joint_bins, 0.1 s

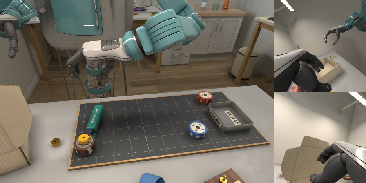R joints 13 32 -49 139 -33 -67 85, 428 -93 255, 63 39 -67, 78 -28 56, 41, tips 15 21 124, 21 75 125, 4 78 125. L joints 35 40 -25 92 103 -73 -43, 452 161 218, -15 -49 -86, -39 83 -40, 43, tips 15 -17 125, 24 -74 126, 7 -76 125. Torso joints 382. Base. Camera 837 342 451, -81 -11 -58, -14 99 1

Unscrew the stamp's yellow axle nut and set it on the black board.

142 132 117 124 142 140 110 126 128 128 128 128 128 128 128 128 128 141 122 121 114 125 116 114 95 128 133 129 129 124 128 128 125 129 127 128 128 128
